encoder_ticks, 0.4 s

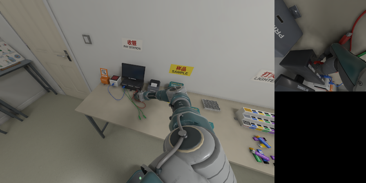R joints 46 56 -83 59 8 -21 -84, 627 -532 861, 90 -43 -7, -4 7 -100, 0, tips 16 36 124, 17 55 126, 6 45 62, -10 43 56, -22 42 51. Torso joints 824. Base. Head -42 45. Camera 113 -61 1548, 52 -48 -71, -68 -74 0
2566,2686,1105,2723,2144,1807,1091,0,16,36,124,17,55,126,6,45,62,-10,43,56,-22,42,51,824,0,0,2048,1565,2559

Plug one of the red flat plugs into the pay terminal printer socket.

2567,2685,1105,2721,2144,1807,1090,1,19,53,118,19,38,118,6,45,62,-10,43,55,-21,42,51,824,0,0,2048,1564,2559
